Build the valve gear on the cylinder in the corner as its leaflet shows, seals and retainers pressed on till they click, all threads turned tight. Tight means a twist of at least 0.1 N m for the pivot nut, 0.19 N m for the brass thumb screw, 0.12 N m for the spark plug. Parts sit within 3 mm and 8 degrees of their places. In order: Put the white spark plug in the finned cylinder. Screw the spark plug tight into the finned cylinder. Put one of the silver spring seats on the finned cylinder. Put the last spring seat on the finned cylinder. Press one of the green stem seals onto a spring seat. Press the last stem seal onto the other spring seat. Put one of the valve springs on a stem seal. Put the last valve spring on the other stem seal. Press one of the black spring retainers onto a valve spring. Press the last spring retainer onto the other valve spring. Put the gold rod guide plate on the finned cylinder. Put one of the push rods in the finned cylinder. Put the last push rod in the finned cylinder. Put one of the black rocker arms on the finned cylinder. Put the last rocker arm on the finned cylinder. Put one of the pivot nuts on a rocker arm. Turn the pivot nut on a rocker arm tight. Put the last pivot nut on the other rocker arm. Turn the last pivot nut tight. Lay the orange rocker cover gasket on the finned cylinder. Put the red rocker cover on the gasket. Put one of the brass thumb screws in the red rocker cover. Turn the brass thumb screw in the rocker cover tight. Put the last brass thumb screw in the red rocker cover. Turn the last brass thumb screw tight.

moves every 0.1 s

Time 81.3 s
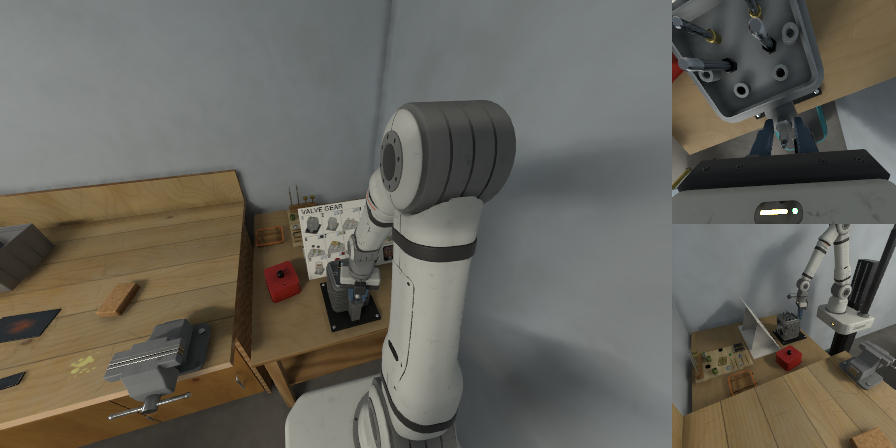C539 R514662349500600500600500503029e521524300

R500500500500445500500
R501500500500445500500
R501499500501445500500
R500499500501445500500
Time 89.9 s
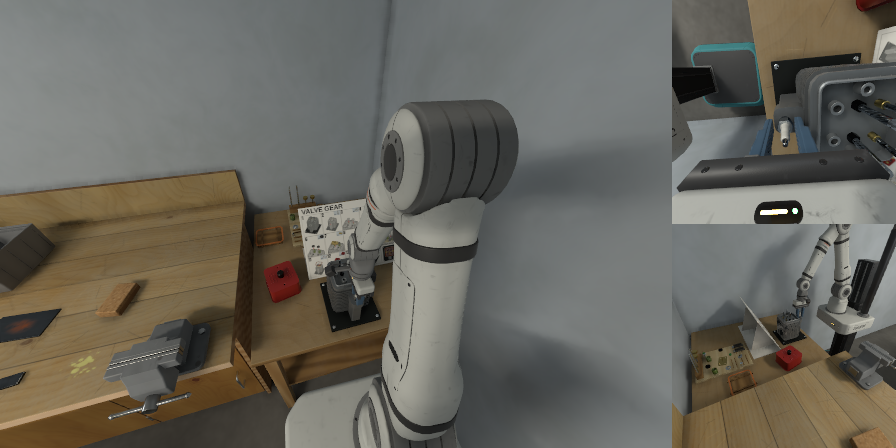C539 R514661349500600500467500594029e521524299

R500500500501445500500
R500500500500455500500
R501500500500476500500
hold
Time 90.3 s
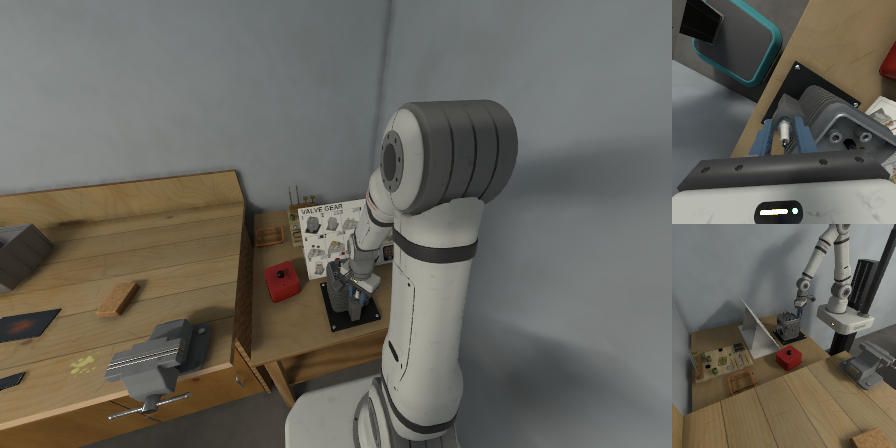C539 R514662349500600500425500566029e521524299

hold
R500499500500500500470
hold
hold
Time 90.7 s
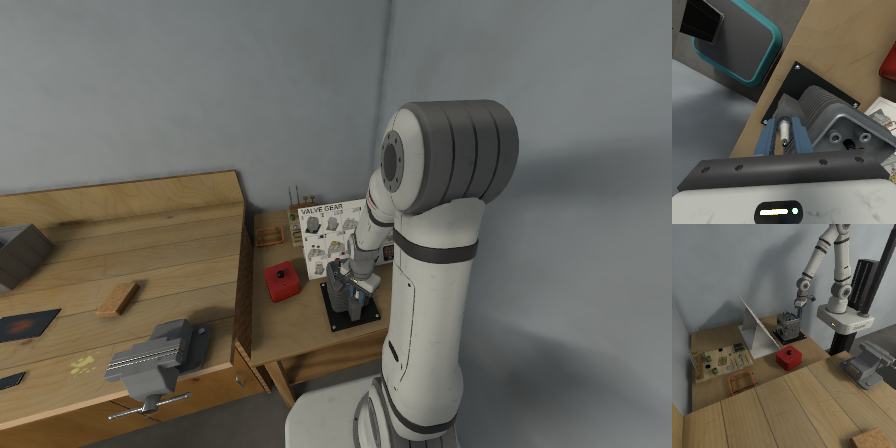C539 R514661349500600500424500565020e521524299

hold
hold
hold
R501500499500510500500
R501500499500531500500
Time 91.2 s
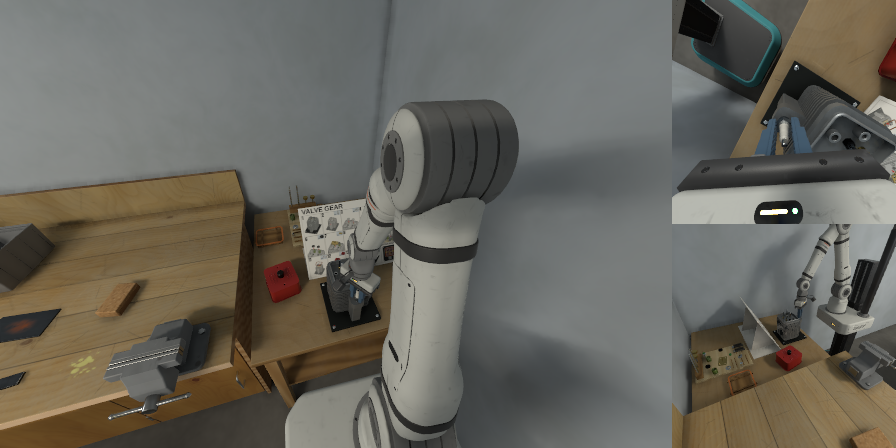C539 R514661349500600500428500569019e521524299

R501500499500548500500
R501500499500555500500
R501500499500556500500
R501500499500556500500
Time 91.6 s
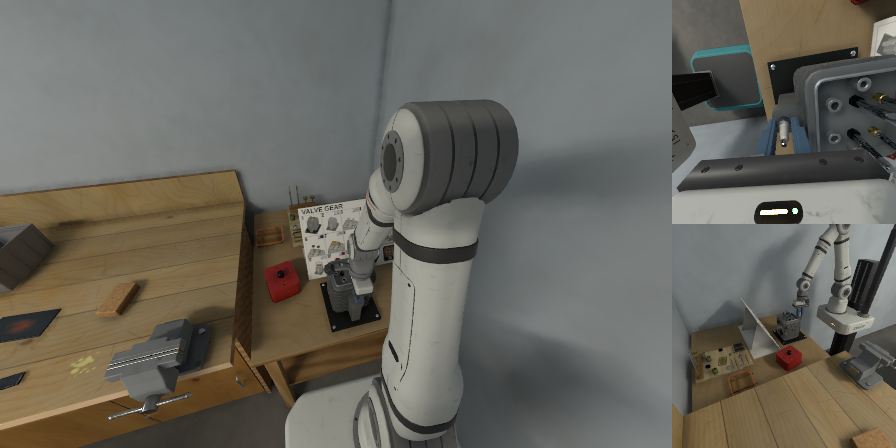C539 R514661349500600500493500600019e521524299

R501500499500556500500
R501500498500556500500
R501500498500556500500
R501500498500556500500
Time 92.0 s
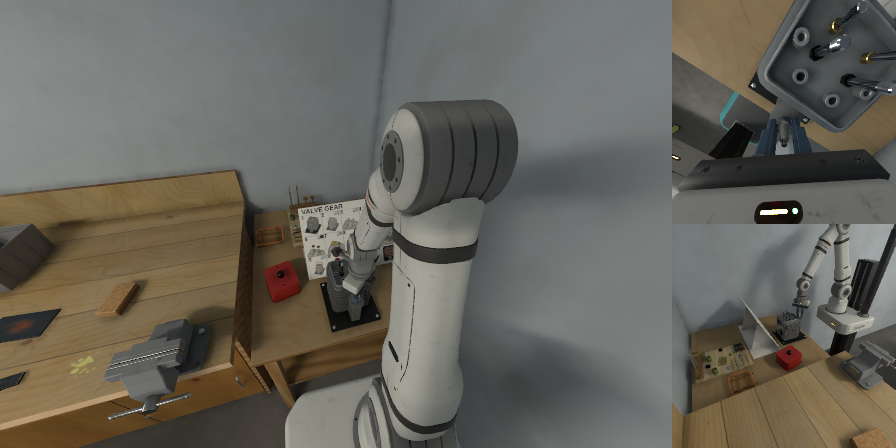C539 R514661349500600500567500574019e521524299

R501500498500556501500
R501500498500556501500
R501500498499556500500
R500500498499556500500
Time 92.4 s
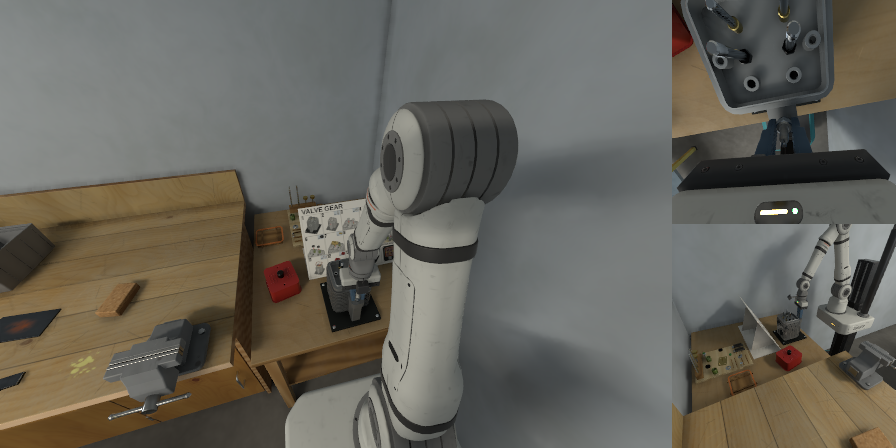C539 R514661349500600500600500503019e521524299

R500500498500556500500
R500500498499556501500
R500500498499556501500
R500500498500556501500
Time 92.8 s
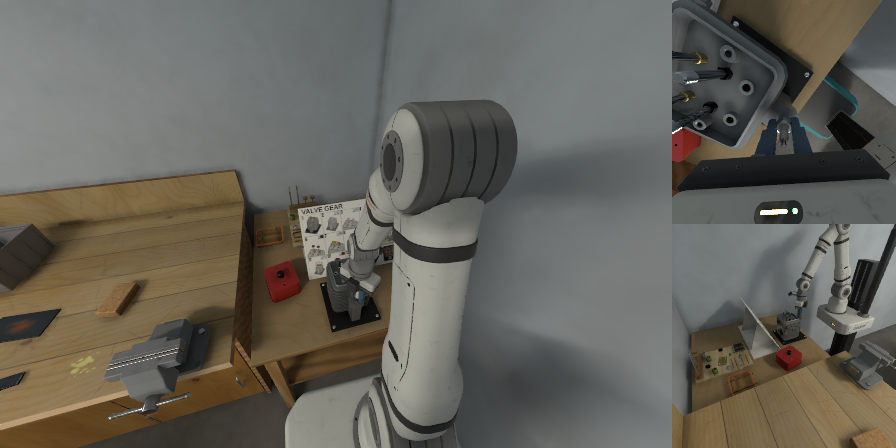C539 R514661349500600500571500430019e521524299

R500500498500556500500
R500500498500556501500
R500500498500556501500
R500499498500557500500
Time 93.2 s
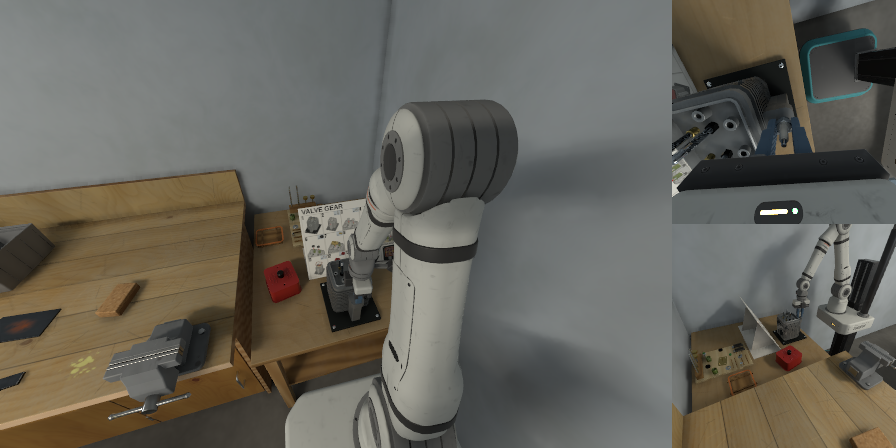C539 R514662349500600500499500400019e521524299

R500499498500556500500
R500499499500556501500
R500499499500556501500
R500499499500556500500
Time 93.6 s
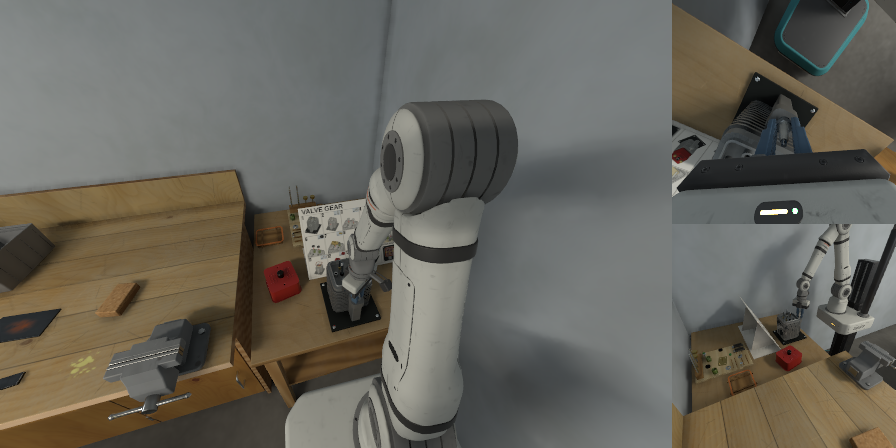C539 R514662349500600500427500432019e521524299

R500499499500546500500
R500499499500525500500
hold
hold
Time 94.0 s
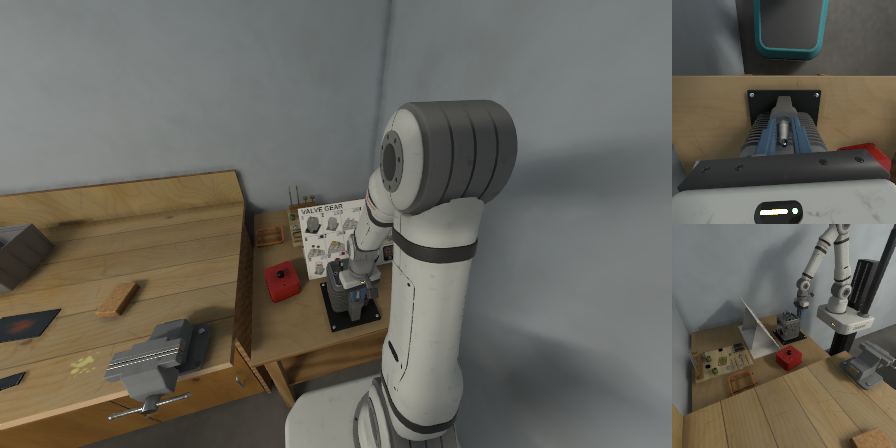C539 R514662349500600500405500468019e521524299

R500499499500500500510
hold
hold
hold
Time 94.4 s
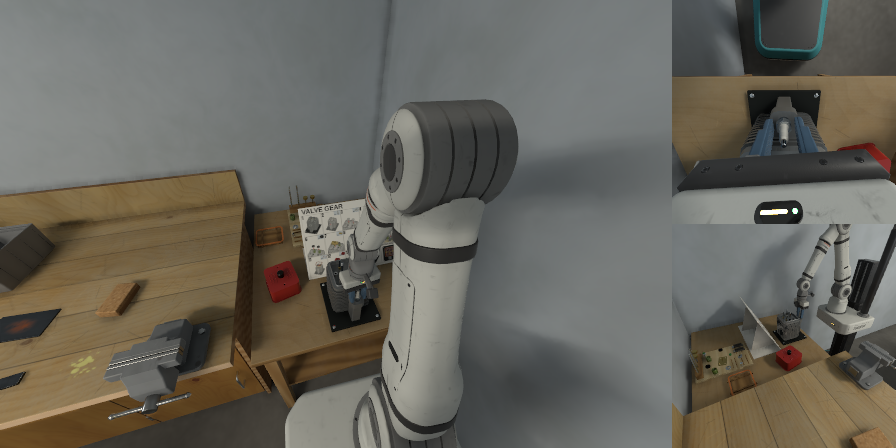C539 R514661349500600500405500468029e521524299

R500500500500497501500
R500500500500479500500
R500500500500459500500
R500500500500447500500
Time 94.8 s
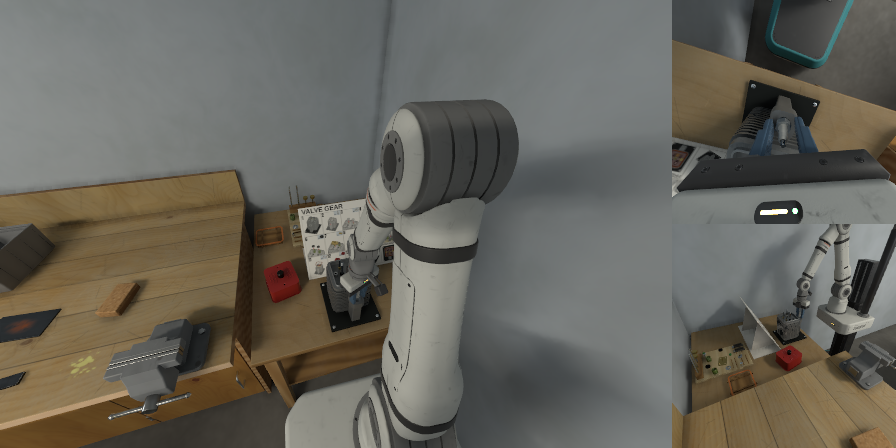C539 R514661349500600500425500434029e521524299

R500500500500445500500
R500500500500445500500
R500499500500445500500
R500500500500445500500
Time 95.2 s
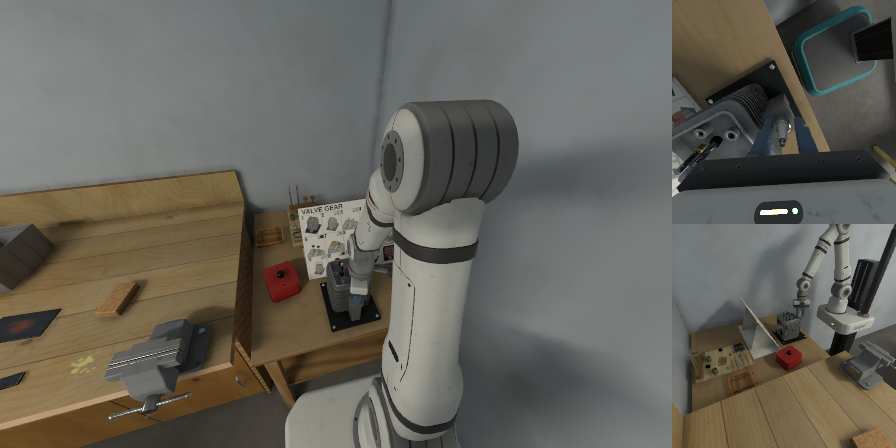C539 R514661349500600500496500400029e521524299

R500500500500445500500
R500500500500445500500
R500499500500445500500
R500500500500445500500
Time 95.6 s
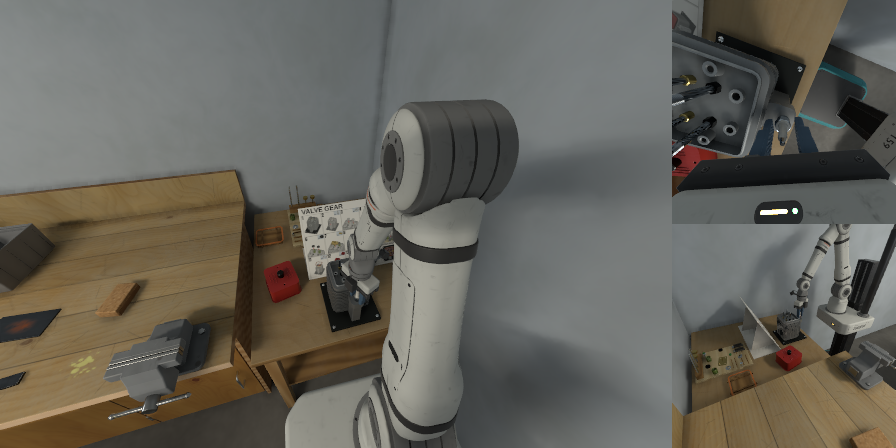C539 R514661349500600500569500428029e521524299

R500500500500445500500
R500500500500445500500
R500500500500445500500
R500500500500444500500
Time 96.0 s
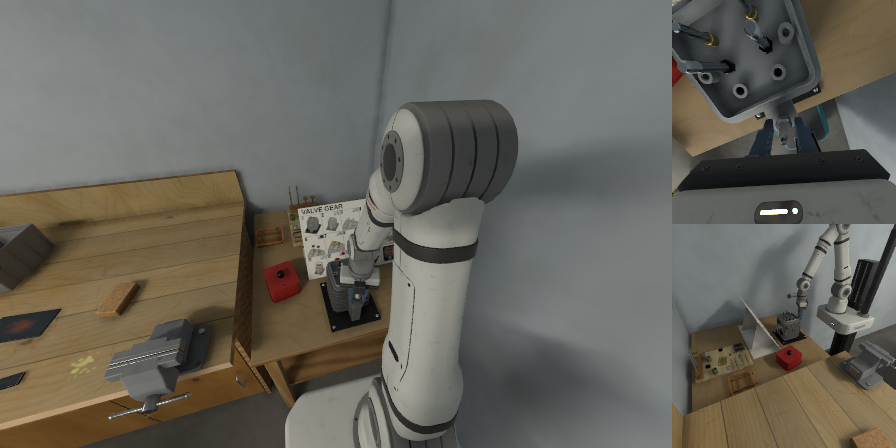C539 R514662349500600500600500499029e521524299

R500500500500444500500
R500499500500445500500
R500499500500445500500
R500500500500445500500
